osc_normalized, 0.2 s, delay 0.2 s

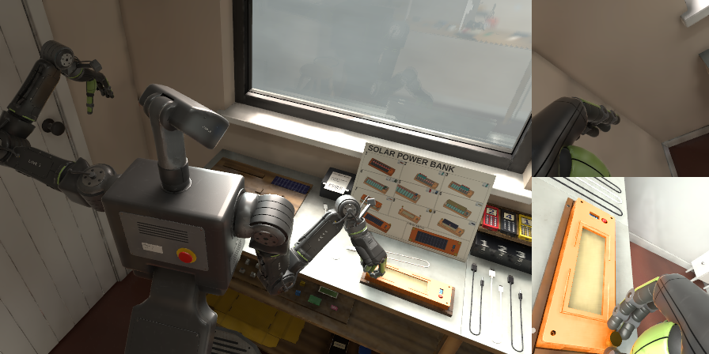R 230 -496 50, -2 -3 -100, -55 -84 3, 15, tips 15 33 123, 24 64 125, 7 62 125, -10 42 56, -22 42 51. L 402 447 394, 0 0 -100, -100 0 0, 96, tips 15 12 123, 21 -106 124, 4 -106 125, -13 -107 122, -28 -104 102. Base. Camera -596 -346 1006, 77 17 -62, 24 -97 3

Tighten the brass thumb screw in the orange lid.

[-0.007, 0.000, 0.002, -0.003, -0.007, 0.654, 0.71, 0.000, 0.000, 0.000, 0.000, 0.000, 0.000, 0.000, 0.000, 0.000, 0.000, 0.000, 0.000, 0.000, 0.000, 0.000, -0.003, 0.001, 0.001, 0.000, 0.000, 0.000, -1.00, 0.000, 0.000, 0.000, 0.000, 0.000, 0.000, 0.000, 0.000, 0.000, 0.000, 0.000, 0.000, 0.000, 0.000, 0.000, 0.000, 0.000, 0.000]
